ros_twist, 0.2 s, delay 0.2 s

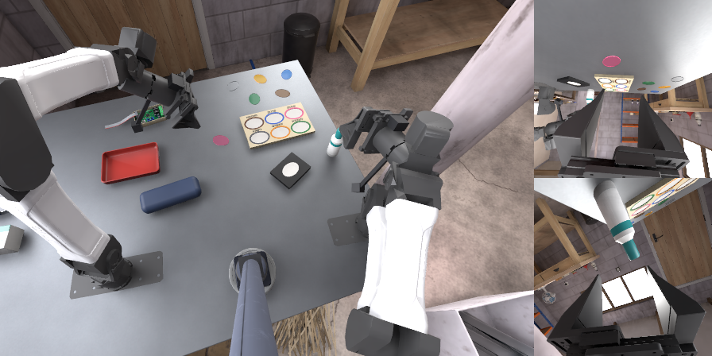R 266 -304 117, 96 8 -26, -1 97 26, 75. L 409 84 91, 8 -71 -70, 99 1 11, 58. Camera -96 -12 627, 47 -9 -88, -19 -98 0

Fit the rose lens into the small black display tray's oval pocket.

right_twist: {linear: {x: 0.000, y: 0.000, z: 0.000}, angular: {x: 0.00, y: 0.00, z: 0.00}}
right_gripper: {position: 0.075}
left_twist: {linear: {x: 0.010, y: -0.079, z: -0.077}, angular: {x: 0.41, y: 0.10, z: -0.89}}
left_gripper: {position: 0.058}
